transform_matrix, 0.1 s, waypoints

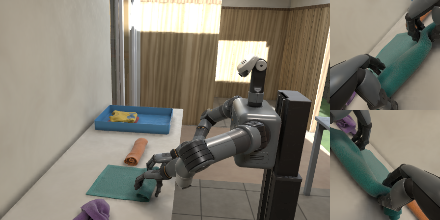R 511 -84 824, 44 -2 -90, 87 24 42, 14, tips 17 33 124, 25 63 125, 6 64 125, -13 57 121. L 509 87 831, 26 0 -97, -92 30 -25, 77, tips 17 0 123, 28 -93 125, 6 -94 124, -17 -94 121. Base. Camera 321 1264 1605, 10 -95 -30, -99 -11 3
right matrix: -0.210 0.873 0.439 0.511 0.970 0.243 -0.019 -0.084 -0.123 0.422 -0.898 0.824; gripper: 0.014; thumb: 0.017 0.033 0.124; index: 0.025 0.063 0.125; middle: 0.006 0.064 0.125; ring: -0.013 0.057 0.121
left matrix: -0.290 -0.921 0.261 0.509 -0.954 0.300 -0.001 0.087 -0.077 -0.250 -0.965 0.831; gripper: 0.077; thumb: 0.017 0.000 0.123; index: 0.028 -0.093 0.125; middle: 0.006 -0.094 0.124; ring: -0.017 -0.094 0.121
base: 0.000 0.000 0.000

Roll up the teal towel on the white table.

right matrix: -0.210 0.874 0.439 0.511 0.970 0.243 -0.019 -0.084 -0.123 0.421 -0.899 0.824; gripper: 0.012; thumb: 0.017 0.034 0.124; middle: 0.006 0.064 0.124; ring: -0.014 0.058 0.121
left matrix: -0.286 -0.911 0.296 0.510 -0.954 0.299 -0.001 0.087 -0.087 -0.283 -0.955 0.827; index: 0.028 -0.094 0.124
